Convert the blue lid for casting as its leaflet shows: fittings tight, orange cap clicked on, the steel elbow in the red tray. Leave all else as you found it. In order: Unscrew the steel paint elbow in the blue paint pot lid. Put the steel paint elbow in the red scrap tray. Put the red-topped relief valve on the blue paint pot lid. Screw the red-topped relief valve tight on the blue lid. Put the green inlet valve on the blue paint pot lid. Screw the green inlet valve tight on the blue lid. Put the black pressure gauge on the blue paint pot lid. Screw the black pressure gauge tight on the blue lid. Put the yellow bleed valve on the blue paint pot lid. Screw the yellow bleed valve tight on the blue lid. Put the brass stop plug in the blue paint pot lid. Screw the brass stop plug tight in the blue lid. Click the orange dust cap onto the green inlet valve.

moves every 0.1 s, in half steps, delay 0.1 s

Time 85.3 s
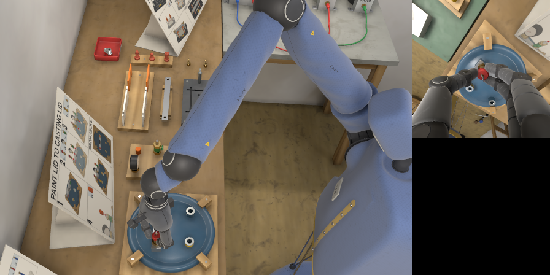C550 R485818419500600500445500583012t500482676i515516678m485518677e553671491

R500496496500582500500m500478491
R500496498500602500500
R498496498500606500500e467532530
R498496498500604500500
R500496498500604500500
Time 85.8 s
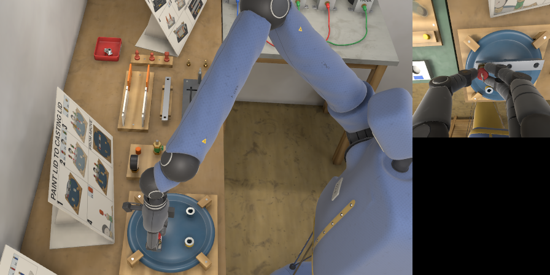C550 R485818419500600500522500598012t500482676i515516678m485517677e547676499

R500496498500604500500
R500496498500606500500e471534525
R500496500500602500500
R500496500500600500500
R500496500500600500500e474536523
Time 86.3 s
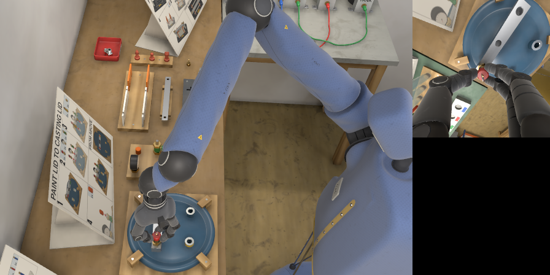C550 R484818420500600500593500537012t500482676i515516678m485517677e539685508

R500496500500600500500
R502496500500600500500e476534519
R502496500500600500500
R502496500500600500500e478532517
R502496498500596500500e487520510
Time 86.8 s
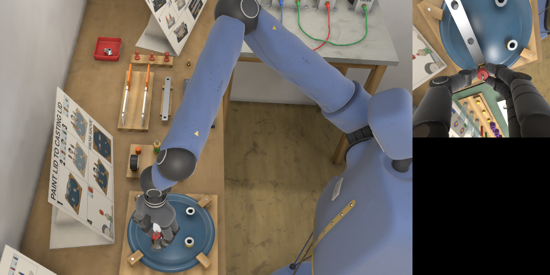C550 R484818421500600500585500447012t500482676i515516678m485517677e533694514

R502496498500592500500e491514505
R502496498500588500500
R502496498500590500500e485526510
R502496498500594500500
R502496498500598500500
